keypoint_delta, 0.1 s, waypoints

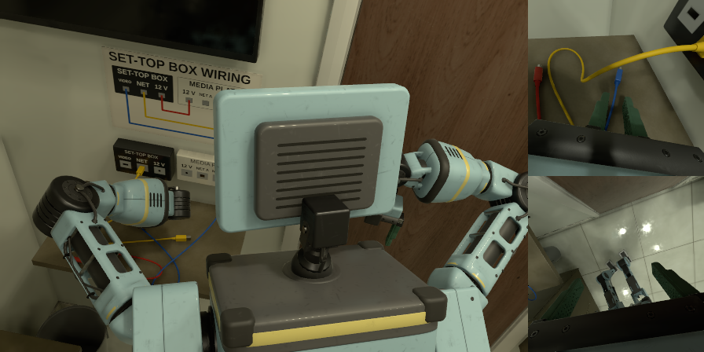R 317 767 691, 0 100 1, 97 0 -24, 110. L -261 961 880, -63 65 42, 56 1 83, 23. Base. Camera 1010, 7 66 75, 99 -11 0

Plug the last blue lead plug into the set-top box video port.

R500499500501501500501501501 L496502503502499504497499497 B500500500
